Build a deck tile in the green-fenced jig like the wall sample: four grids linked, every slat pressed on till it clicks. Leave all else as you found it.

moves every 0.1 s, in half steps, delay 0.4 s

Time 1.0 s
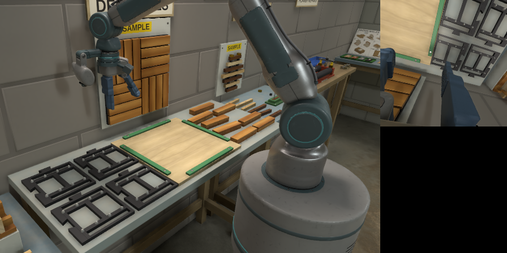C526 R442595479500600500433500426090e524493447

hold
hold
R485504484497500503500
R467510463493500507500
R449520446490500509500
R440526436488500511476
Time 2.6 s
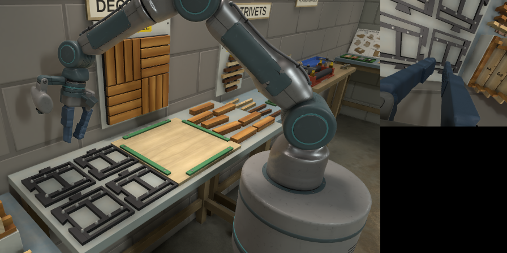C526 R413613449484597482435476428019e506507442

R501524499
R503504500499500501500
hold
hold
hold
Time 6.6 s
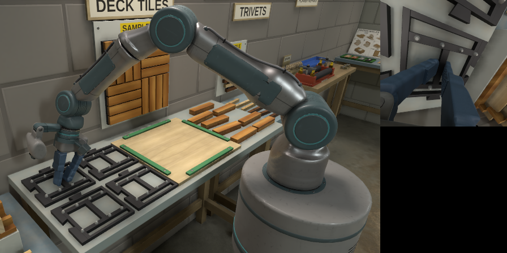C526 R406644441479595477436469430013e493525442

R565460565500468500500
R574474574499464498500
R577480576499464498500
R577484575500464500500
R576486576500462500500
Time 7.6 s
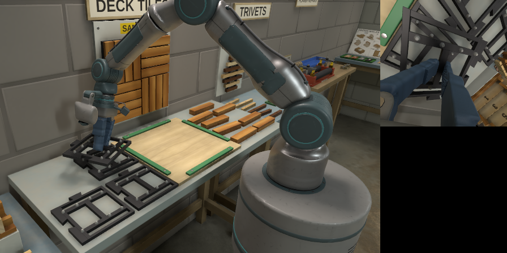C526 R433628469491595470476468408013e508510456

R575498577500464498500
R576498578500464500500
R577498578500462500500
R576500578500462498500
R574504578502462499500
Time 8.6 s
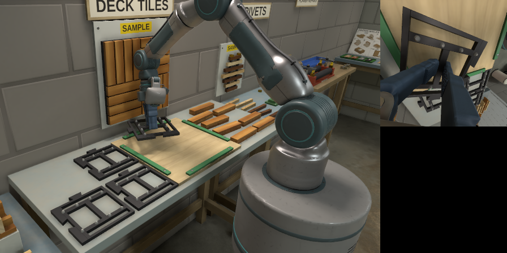C526 R474627511513595471541468414013e522509477

R549522561503472500500
R531526540501482498500
R515530520501490499500
R504520504
hold
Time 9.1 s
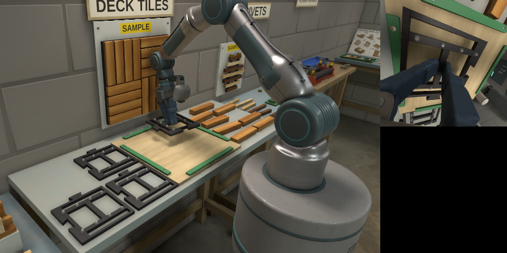C526 R492631531521595476566468432013e527513487

R500496497
hold
hold
hold
R499498496
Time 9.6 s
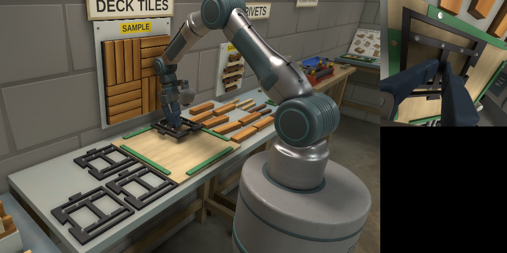C526 R495637535523595478571468437013e527517491

hold
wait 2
R501504501
R501510504
R501510504
R500506503
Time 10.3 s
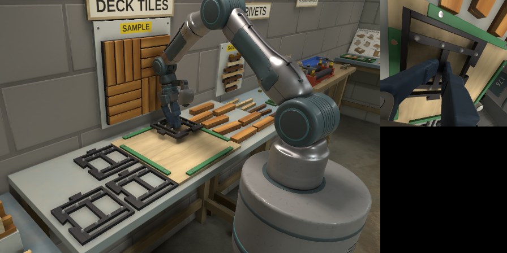C526 R495637535523595478570468436013e527517491

R501508499
R500510497
R500508497
R500504497
R501500499
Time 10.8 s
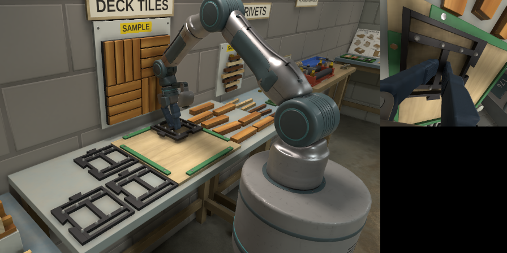C526 R495640536523595478570468437013e527519492

hold
hold
R501500499500500500510
hold
R501498499499500501506
R499496499
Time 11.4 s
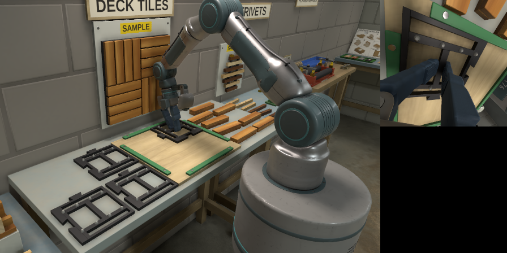C526 R495642536523595479570469436013e526520493

R496484501500500500500
R500460497
R496446482500492500500
R487448457500478500500
R477458442500468497500
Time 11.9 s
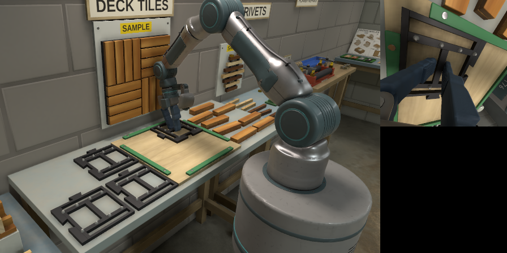C526 R495641536523595478571469436019e526520493

R471470436500464497500
R470480438499464498500
R468486440499464498500
R464488444499464498500
R461490445499464498500
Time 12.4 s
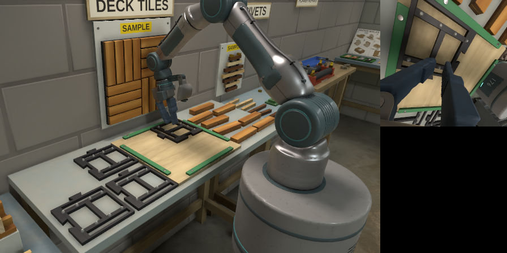C526 R491629527527595483580468450019e526511485

R460490448499464498500
R461494449500464500500
R459496449500462500500
R457496451498462498500
R455496453498464498500
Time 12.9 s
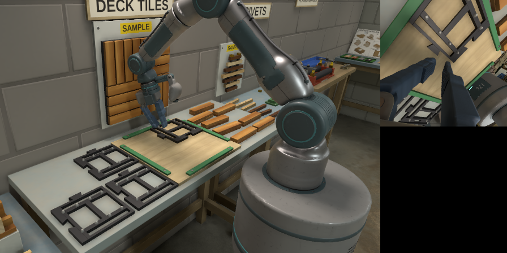C526 R481626512533594493592466480019e520507472

R455498455500464500500
R453500456500464500500
R452500458500464500500
R449502460500464500500
R449504460500464500500
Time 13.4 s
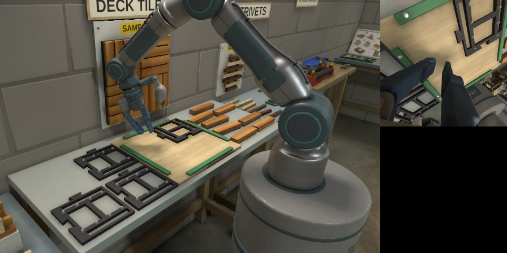C526 R469626499535594505593465514019e513507462

R448506461500464500500
R446508464502464501500
R445512468502464501500
R447516469501466498500
R456520475500472500500
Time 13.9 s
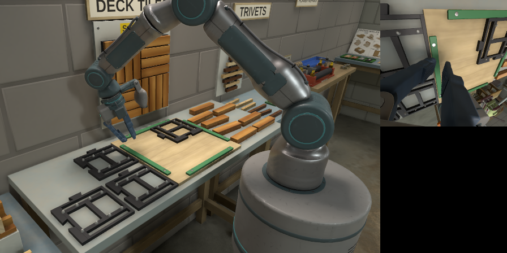C526 R454627487532593517582464544019e507510452

R469524484500480500500
R484518491501488501500
R496508496
hold
hold
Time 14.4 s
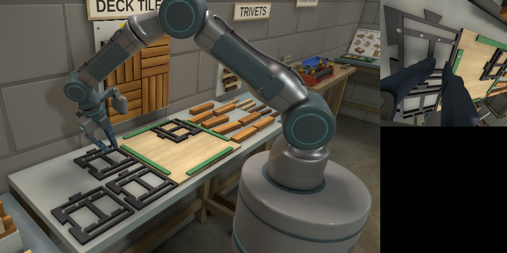C526 R440632479526593527565462566019e499517445

hold
hold
R504496501
hold
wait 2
R504514501499500501500
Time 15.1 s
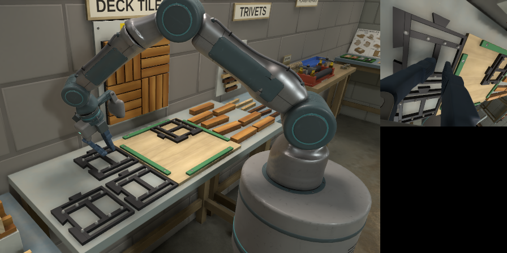C526 R438634479525593528563462568019e498519444

R504530501
R503536500
R501532499
R503524500
R504518501
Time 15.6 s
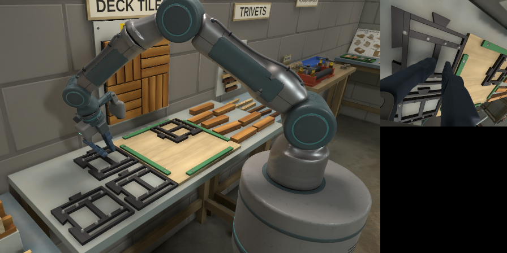C526 R439636479525593528563463568019e497519444

R503512500
R503506500
R504506501
R504508501499500499497
hold
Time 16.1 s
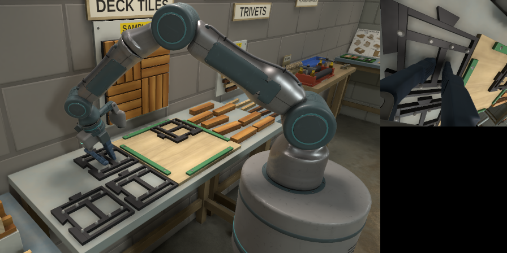C526 R438644479525593528563463568018e495524445

R504506501501500499491
hold
hold
hold
hold
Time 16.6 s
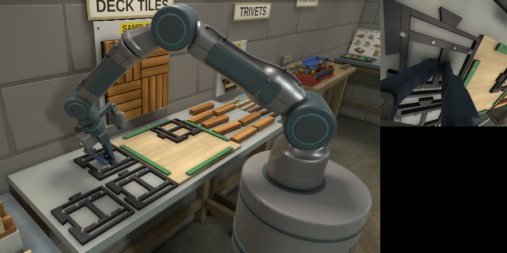C526 R438645478524593526563464569014e494524445

hold
R507484504
R511464506
R521442510
R538434516
R570444529
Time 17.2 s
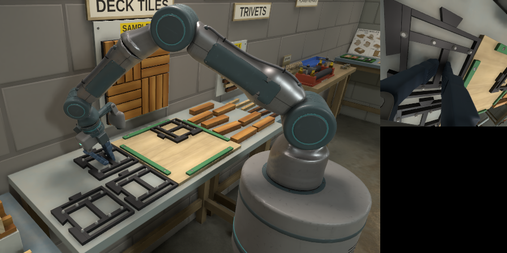C526 R438644478524593527563463569013e494524445

R600462543500500497492
R623476554504502493492
R640492561507502487500
R650510565
R656528564
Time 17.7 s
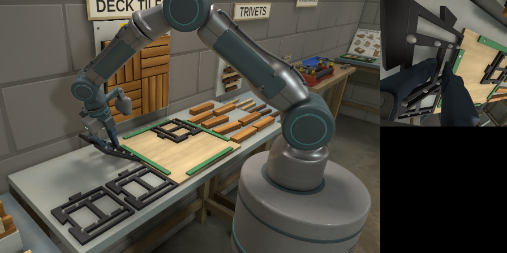C526 R444630480520595525564468570019e502512445

R497500500500500500500
R468504484503498497500
hold
R514500500511498489500
R506492497
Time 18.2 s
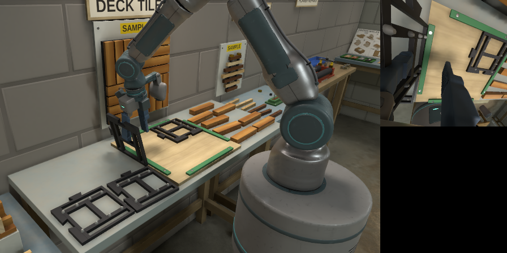C526 R467620491511598518568480570063e523494451

hold
hold
R486498483503498494500
R468500461502498490500
R452506438503498486500
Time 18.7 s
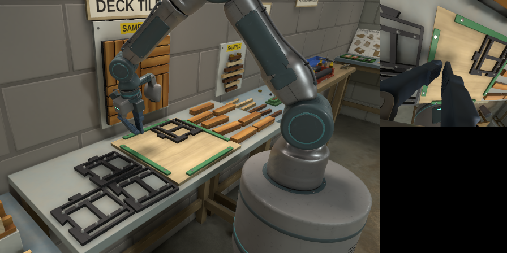C526 R462621488513597520568477570006e521496450

R445514428503498483513
R443526427503498483500
R449536435502498487500
R467540457502500493500
R485536478502500496500
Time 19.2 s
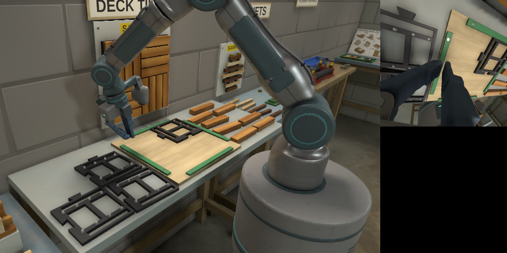C526 R453622479521595522564470570006e514501445

R496522493
hold
hold
hold
hold
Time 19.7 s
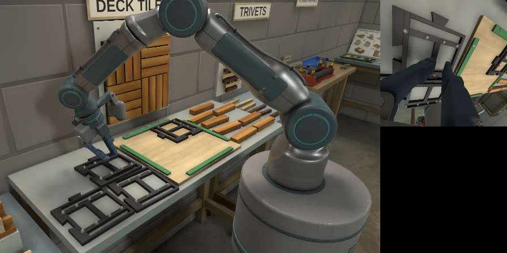C526 R443632466530592524560462570019e499515438

hold
hold
R501496499
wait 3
R503514500499500501500
R503530500497500503500
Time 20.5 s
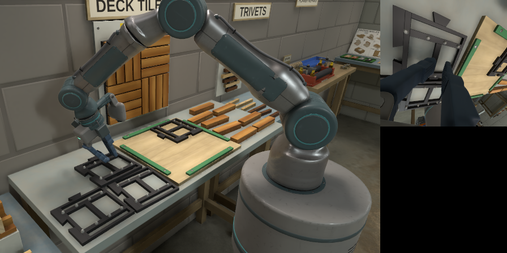C526 R443633466530592524560462570019e499516438

R504536501
R503532500
R504524499
R504518499
R503510500
